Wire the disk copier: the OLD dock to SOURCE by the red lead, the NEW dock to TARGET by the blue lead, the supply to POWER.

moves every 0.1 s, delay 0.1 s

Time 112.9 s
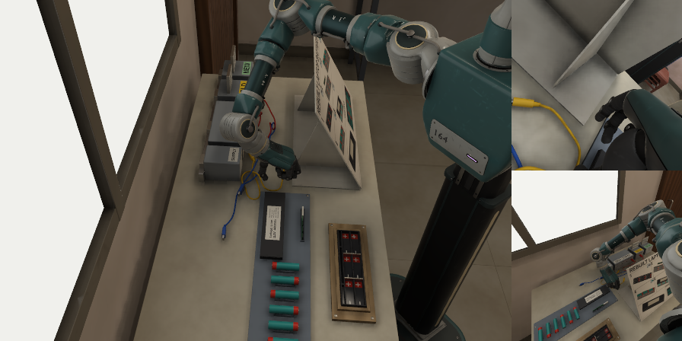C545 R515740486501600500599499511077t518498625i519600626m504581624r490540566l478540559e523647536

Ri504504499m502516500
hold
hold
R501499499500501501500t500502501i500499501
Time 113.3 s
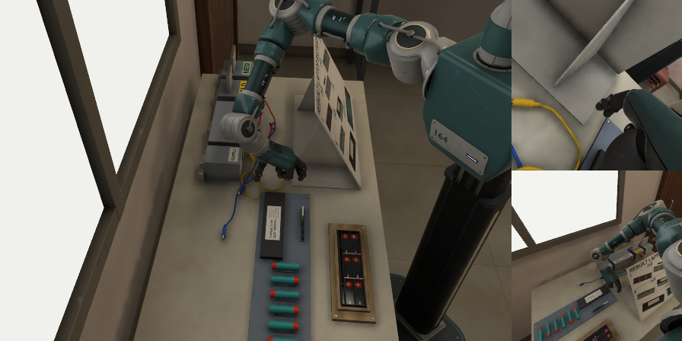C545 R515740486501600500599499511096t515488623i524606624m506606626r490540566l478540559e523647536

R499498498498506501500t500512501i500490501m500494499
R496496496495512502500t500517501i500485501m500489499
R493494494492519503500i500489500m500489500
R492492492490525503500t500511500i500491500m500488500
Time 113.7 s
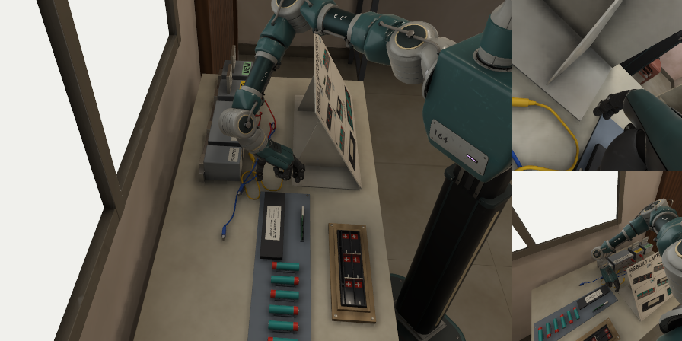C545 R513739484498600493600502495075t515504624i524592625m506596625r490540566l478540559e526644538

R491492492489528503500t500512500i500488500m500488500
R490492492489530504500t500513500i500488500m500488500
R489492492489530504500t500511500i500489500m500488500
R489491491489530503500t500509500i500488500m500488500
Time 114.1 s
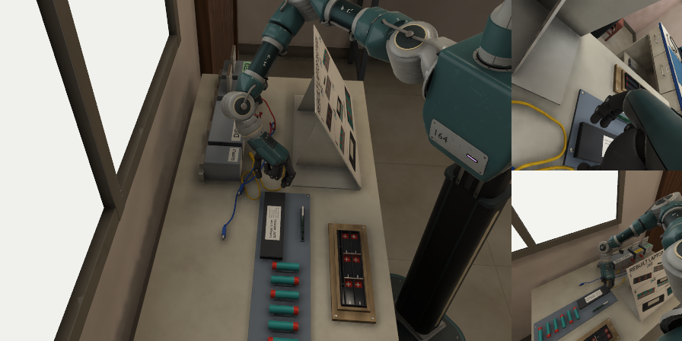C545 R508736480488597481589502455047t515518624i524578626m506581625r490540566l478540559e533639544

R489492491490530502500t500509500i500488500m500488500
R489492492491530502500t500509500i500488500m500488500
R489492492491531502500t500508500i500494500m500490500
R488493492491531501500t500503500i500496500m500495500e515495509
